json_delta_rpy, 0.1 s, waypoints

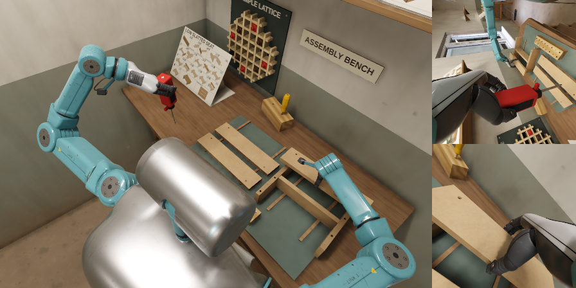R 625 -167 126, 1 -1 -100, 99 -14 1, 73, tips 15 2 125, 24 90 125, 6 90 125. L 373 377 451, 79 5 -62, -7 100 0, 36, tips 16 -21 124, 23 -72 126, 7 -71 125. Base. Camera -44 -172 959, 50 40 -77, 63 -78 0

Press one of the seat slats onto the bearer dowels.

{"right": {"position": {"x": -0.9, "y": -0.7, "z": -4.9}, "rotation": {"roll": 0.4, "pitch": 0.2, "yaw": 0.0}, "grip": 0.61, "thumb": {"thumb_x": 1.9, "thumb_y": 39.7, "thumb_z": -5.0}, "index": {"index_x": -1.2, "index_y": -21.4, "index_z": -1.1}, "middle": {"middle_x": -0.6, "middle_y": -20.4, "middle_z": -3.1}}, "left": {"position": {"x": -0.5, "y": -0.2, "z": 0.8}, "grip": 0.22, "thumb": {"thumb_x": 4.5, "thumb_y": -34.9, "thumb_z": -12.7}, "index": {"index_x": -2.0, "index_y": 20.3, "index_z": -5.7}, "middle": {"middle_x": -1.0, "middle_y": 18.5, "middle_z": -7.2}}, "base": {"forward": -0.2, "left": 0.0, "turn_left": 0.0}}
